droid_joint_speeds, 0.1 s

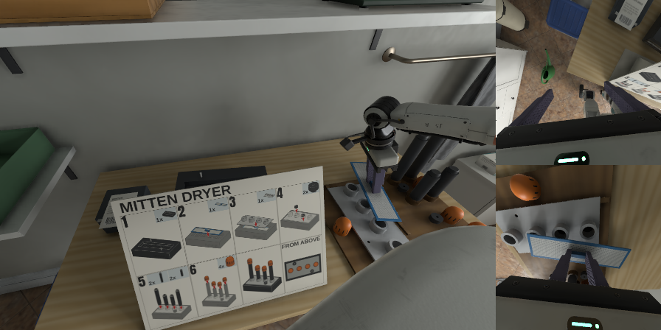R joints 99 89 -116 92 -104 84 -50, 316 -622 78, -17 -24 -95, 82 -57 0, 35. L joints 115 60 -96 117 108 -98 69, 381 260 275, 0 0 -100, 20 -98 0, 128. Torso joints 394. Base. Head -32 42. Camera 141 -44 570, 63 -39 -67, -53 -85 0

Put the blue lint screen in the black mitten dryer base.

[-0.04, -0.52, 0.15, -0.09, 0.38, 0.23, 1.01, 0.81, 0.00, 0.00, 0.00, 0.01, 0.00, 0.00, 0.00, 0.00, 0.000, 0.000, 0.000, 0.00, 0.00, 0.00]
